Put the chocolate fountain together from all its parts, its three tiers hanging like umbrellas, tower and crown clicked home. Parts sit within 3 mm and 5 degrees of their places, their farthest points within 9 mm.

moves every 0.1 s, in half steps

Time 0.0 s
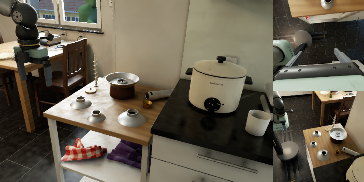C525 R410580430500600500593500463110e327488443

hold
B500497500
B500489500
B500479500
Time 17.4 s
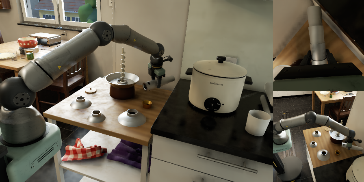C525 R533622542511595530551520417048e462536468

R467384510525496446500
R461386517528494445500
R461386517530494445500
R458384521532492446500
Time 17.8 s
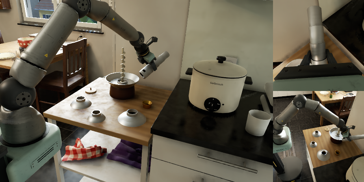C525 R525596545545574549561514422048e441511459

R456384520533490446500
R456380520535488447500
R454378520539488450500
R448380518540488452500
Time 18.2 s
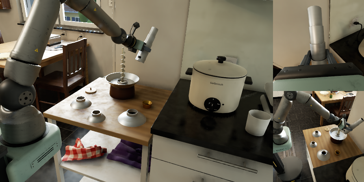C525 R515570549563536569572507431048e427500451

R440386518540486452500
R424406519537488457500
R411432518531490466500
R407466517520492478500
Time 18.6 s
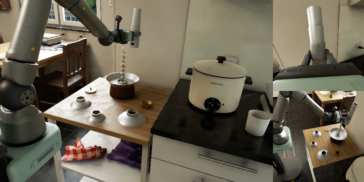C525 R498550553561497579579501439048e421497448

R415492512511496488500
R438504508
R462506505
R485504503
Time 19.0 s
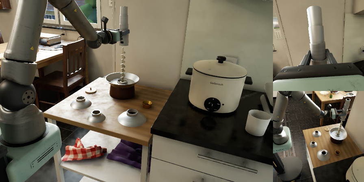C525 R485550554560490580580500440048e416496448

hold
R500500500
R500500500502500500500
hold
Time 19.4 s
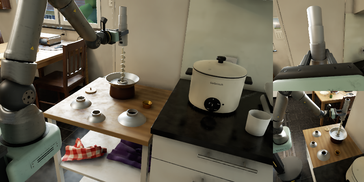C525 R483550555560489580580500440048e416496448

hold
R502510500
R502522500
R502530500
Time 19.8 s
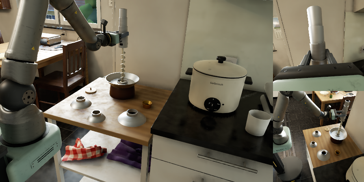C525 R484553555560490580580500440048e417497450

R500530500
R500530500
R500530500
R500532500
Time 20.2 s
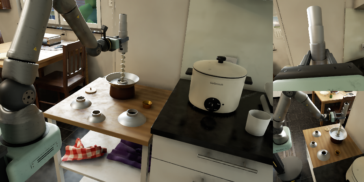C525 R484560555560489580580501440048e419499454

R500538500
R500554500
R500572500
R500586502
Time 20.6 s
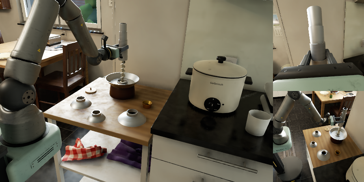C525 R484574555560489580580500440048e422504461

R500588500
R500590500
R500588500
R500584500
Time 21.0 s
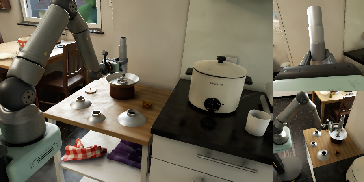C525 R484593555560489580580500440048e428516474

R500574500
R500554500
R500536500
R500526500
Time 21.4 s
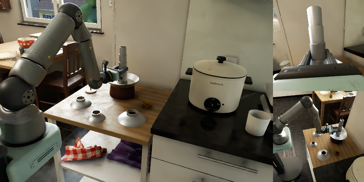C525 R484604555560489580580500440048e431525481

R500522500
R500518500
R500518500
R500506500
